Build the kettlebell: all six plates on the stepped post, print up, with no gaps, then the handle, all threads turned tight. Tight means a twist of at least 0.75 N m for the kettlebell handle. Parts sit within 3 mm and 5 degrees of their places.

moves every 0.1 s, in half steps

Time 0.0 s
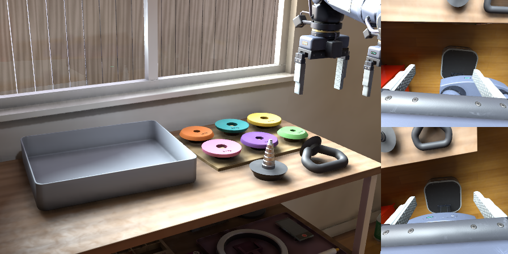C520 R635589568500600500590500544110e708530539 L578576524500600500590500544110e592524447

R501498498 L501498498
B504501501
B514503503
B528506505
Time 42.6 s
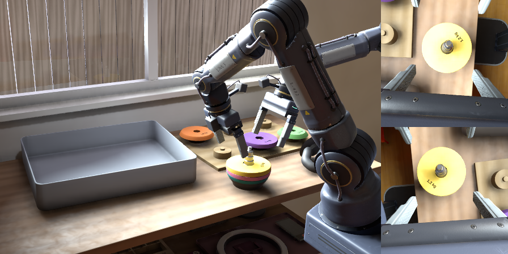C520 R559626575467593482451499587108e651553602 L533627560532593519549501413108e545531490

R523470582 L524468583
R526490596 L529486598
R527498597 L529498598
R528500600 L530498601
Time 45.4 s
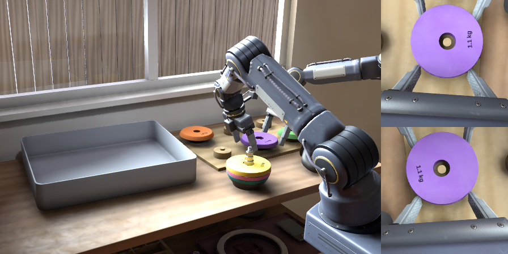C520 R573652636468593481451500587089e664580619 L550652623532593518549500413089e538561542

R488498492 L513500506
R485498490 L516498505501500498497
L517498507
L517498507502500497490
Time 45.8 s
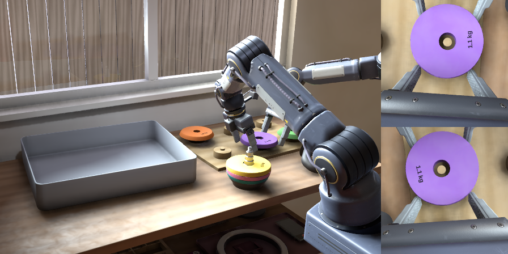C520 R573652636469593482451500587090e663579619 L550652623531593518549500413085e538561543

hold
L520494506502500497505
hold
hold
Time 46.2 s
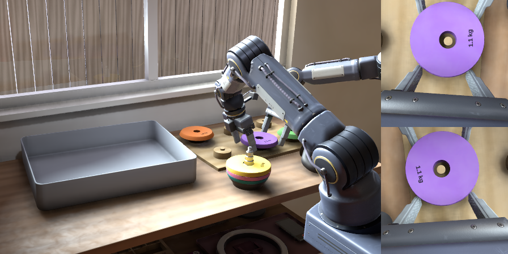C520 R573652636469593482451500587090e663579619 L550653623531594518550500413083e539561543

R486484488 L520482506
R486470488e498498499 L520468506
R487448487e501488496 L518448505
R488430482e500478493 L517432499
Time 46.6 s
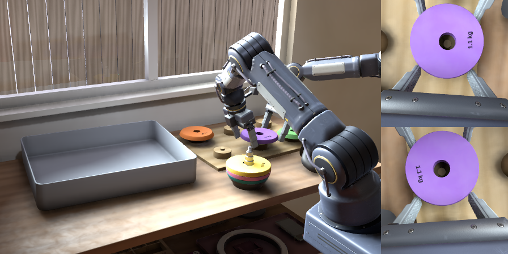C520 R573647636469594482451500587090e663578619 L550647623531594518550500413089e539558542

R481418464 L510420481
R473418439 L504418457
R467430416 L498430434
R466444403 L495444420
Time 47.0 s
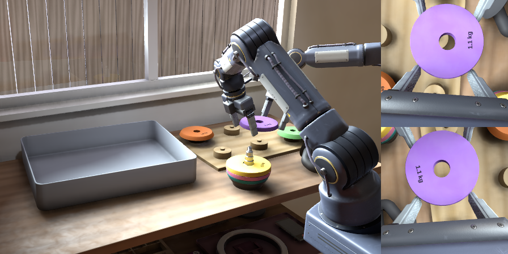C520 R570634625470594482451500587090e663569615 L547633612530594518550500414089e540549532

R463452397 L493454412
R463454397 L493456412
R464458395 L493460412
R464464395 L493466412
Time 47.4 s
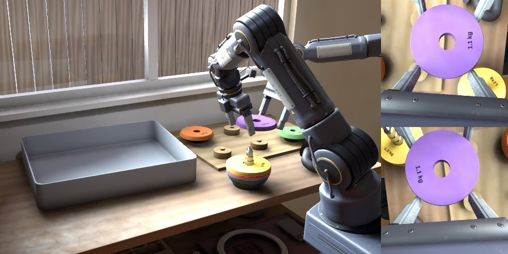C520 R565627606470594483451500587090e661561610 L542626592530593518550501414089e539539514

R463472392e473480480 L493476409
R463480389e467484481 L492484406
R462488391e464486479 L491494408
R462494394e459486478 L493500409
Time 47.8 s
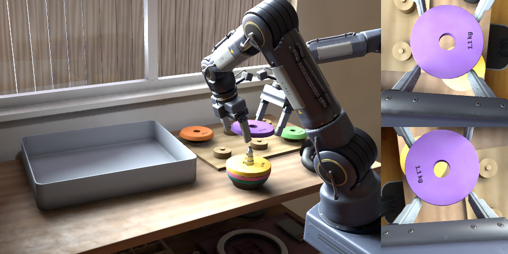C520 R559625585470594483451501587090e655556606 L536625572530593519551501414090e543533498

R467500404e461490479 L497504421
R472500419e464492481 L501504436
R476498441e474498485 L507504457
R479494455e481500490 L509500472
